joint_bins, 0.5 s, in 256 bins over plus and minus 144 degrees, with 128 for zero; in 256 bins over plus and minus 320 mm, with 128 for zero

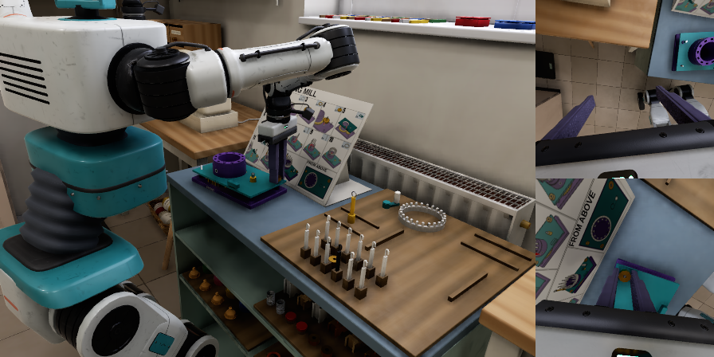R joints 99 29 -117 93 -82 67 146, 483 -143 775, 0 0 -100, -100 -8 0, 24. L joints -22 128 32 108 125 -84 34, 399 324 1007, 0 0 -100, 0 -100 0, 128. Torso joints 285. Base. Camera -358 -750 1236, 73 55 -41, 61 -79 1

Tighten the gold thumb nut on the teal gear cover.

128 128 128 128 128 128 129 67 128 128 128 128 128 128 128 255 128 128 128 128
